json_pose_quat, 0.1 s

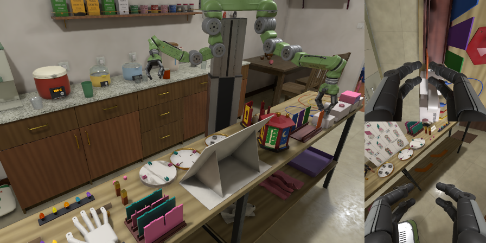R 290 -610 285, 70 -6 -71, -23 -96 -15, 45, tips 18 -30 147, 18 30 147, -18 30 147, -18 -30 147. L 660 350 159, 3 2 -100, -86 -50 -3, 14, tips 18 15 147, 18 -15 147, -18 -15 146, -18 15 147. Base. Camera 1762 -649 709, -88 13 -46, 15 99 0
{"right": {"position": [0.290, -0.610, 0.285], "rotation": [0.025, -0.914, 0.136, -0.381], "gripper": 0.045, "thumb": [0.018, -0.030, 0.147], "index": [0.018, 0.030, 0.147], "middle": [-0.018, 0.030, 0.147], "ring": [-0.018, -0.030, 0.147]}, "left": {"position": [0.660, 0.350, 0.159], "rotation": [0.016, -0.867, 0.498, -0.006], "gripper": 0.014, "thumb": [0.018, 0.015, 0.147], "index": [0.018, -0.015, 0.147], "middle": [-0.018, -0.015, 0.146], "ring": [-0.018, 0.015, 0.147]}, "base": [0.000, 0.000, 0.000]}

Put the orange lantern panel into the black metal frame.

{"right": {"thumb": [0.018, -0.031, 0.147], "index": [0.018, 0.031, 0.147], "middle": [-0.018, 0.031, 0.147], "ring": [-0.018, -0.031, 0.147]}, "left": {"position": [0.657, 0.348, 0.138], "rotation": [0.017, -0.867, 0.498, -0.011], "thumb": [0.018, 0.014, 0.147], "index": [0.018, -0.016, 0.146]}}
